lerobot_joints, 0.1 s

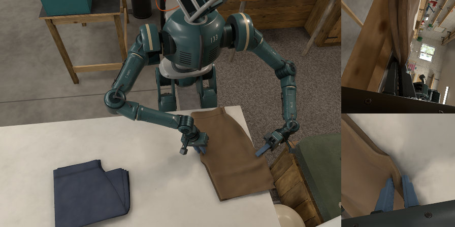R joints 79 36 -97 103 -104 55 97, 467 -54 21, 17 36 -92, -42 -82 -40, 16. L joints 33 50 -49 77 -35 46 -8, 536 199 20, 40 -89 -23, 10 -21 97, 4. Torso joints 351. Base. Camera 971 -303 1086, -57 11 -82, 20 98 0
{"right_j1.pos": 79.1, "right_j2.pos": 36.2, "right_j3.pos": -97.3, "right_j4.pos": 103.4, "right_j5.pos": -104.2, "right_j6.pos": 55.2, "right_j7.pos": 96.8, "right_grip.pos": 15, "left_j1.pos": 32.5, "left_j2.pos": 50.0, "left_j3.pos": -49.3, "left_j4.pos": 76.9, "left_j5.pos": -35.0, "left_j6.pos": 46.1, "left_j7.pos": -7.9, "left_grip.pos": 4, "t1.pos": 350.5, "forward.pos": 0.0, "left.pos": 0.0, "turn_left.pos": 0.0}

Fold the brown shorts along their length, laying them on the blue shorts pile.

{"right_j1.pos": 78.7, "right_j2.pos": 36.6, "right_j3.pos": -97.0, "right_j4.pos": 103.3, "right_j5.pos": -104.1, "right_j6.pos": 54.3, "right_j7.pos": 96.2, "right_grip.pos": 11, "left_j1.pos": 32.5, "left_j2.pos": 50.0, "left_j3.pos": -49.3, "left_j4.pos": 76.9, "left_j5.pos": -35.0, "left_j6.pos": 46.0, "left_j7.pos": -7.9, "left_grip.pos": 0, "t1.pos": 350.5, "forward.pos": 0.0, "left.pos": 0.1, "turn_left.pos": 0.0}
